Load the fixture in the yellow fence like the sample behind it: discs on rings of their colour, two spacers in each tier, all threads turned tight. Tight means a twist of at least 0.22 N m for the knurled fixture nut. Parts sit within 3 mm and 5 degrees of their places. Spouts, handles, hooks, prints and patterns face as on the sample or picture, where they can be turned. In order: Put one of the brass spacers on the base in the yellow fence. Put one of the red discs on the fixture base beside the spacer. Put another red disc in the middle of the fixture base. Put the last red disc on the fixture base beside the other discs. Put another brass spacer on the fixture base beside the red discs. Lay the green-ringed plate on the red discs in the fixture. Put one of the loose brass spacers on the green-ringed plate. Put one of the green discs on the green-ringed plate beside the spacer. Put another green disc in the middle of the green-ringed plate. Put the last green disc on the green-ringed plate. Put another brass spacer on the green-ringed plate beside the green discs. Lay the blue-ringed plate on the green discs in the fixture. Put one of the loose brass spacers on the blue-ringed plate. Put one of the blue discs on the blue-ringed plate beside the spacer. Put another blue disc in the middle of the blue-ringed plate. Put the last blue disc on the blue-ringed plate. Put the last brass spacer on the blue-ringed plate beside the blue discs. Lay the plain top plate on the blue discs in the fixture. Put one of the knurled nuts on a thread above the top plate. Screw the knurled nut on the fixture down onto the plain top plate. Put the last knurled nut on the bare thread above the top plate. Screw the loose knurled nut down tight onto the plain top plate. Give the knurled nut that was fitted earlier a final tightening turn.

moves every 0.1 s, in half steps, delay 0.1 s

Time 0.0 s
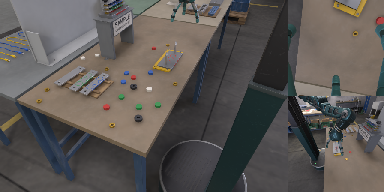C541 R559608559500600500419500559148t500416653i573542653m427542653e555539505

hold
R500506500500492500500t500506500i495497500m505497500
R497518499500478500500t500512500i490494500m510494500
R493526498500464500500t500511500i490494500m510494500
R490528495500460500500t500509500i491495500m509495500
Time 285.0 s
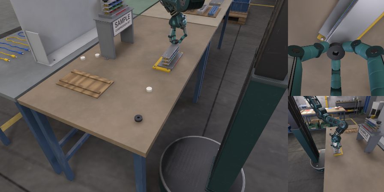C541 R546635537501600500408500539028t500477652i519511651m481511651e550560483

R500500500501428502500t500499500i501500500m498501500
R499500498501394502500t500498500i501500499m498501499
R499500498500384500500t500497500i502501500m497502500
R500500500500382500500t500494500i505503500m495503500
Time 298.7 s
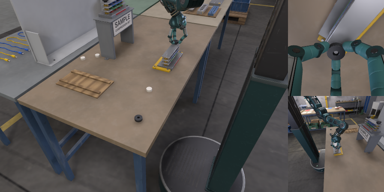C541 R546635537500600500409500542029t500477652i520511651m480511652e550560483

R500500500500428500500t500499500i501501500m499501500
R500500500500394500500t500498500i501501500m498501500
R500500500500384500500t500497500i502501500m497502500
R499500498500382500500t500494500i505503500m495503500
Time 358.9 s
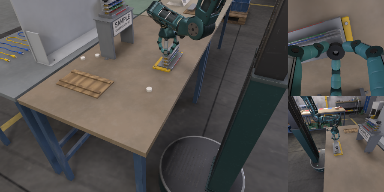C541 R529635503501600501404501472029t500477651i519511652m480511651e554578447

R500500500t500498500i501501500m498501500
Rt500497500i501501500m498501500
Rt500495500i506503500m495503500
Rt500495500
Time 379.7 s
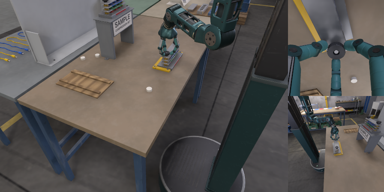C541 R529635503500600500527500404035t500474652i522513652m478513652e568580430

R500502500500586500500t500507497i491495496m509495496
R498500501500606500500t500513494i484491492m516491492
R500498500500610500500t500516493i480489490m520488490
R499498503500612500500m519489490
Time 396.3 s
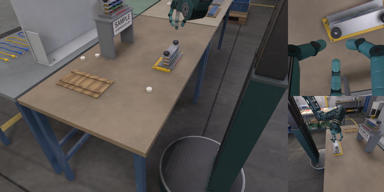C541 R546611537500600500404500473042t500471653i526515653m475515652e552568472

hold
hold
hold
hold
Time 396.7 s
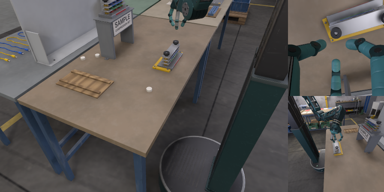C541 R546611537500600500404500473042t500471653i526515653m475515652e552568472

done
